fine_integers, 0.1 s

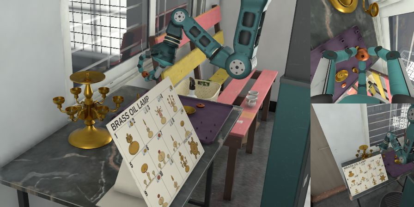R 435 74 227, 63 1 -78, 58 -67 46, 30, tips 0 -23 152, 20 12 152, -20 12 152. Base. Camera -355 1245 718, 49 -77 -40, -84 -55 3
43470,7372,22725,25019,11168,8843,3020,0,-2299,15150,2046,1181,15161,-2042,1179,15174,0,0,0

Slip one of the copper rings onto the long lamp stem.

46967,13158,24878,27128,10203,8453,1542,0,-1032,14576,327,178,14291,-268,152,14208,-8,0,-3
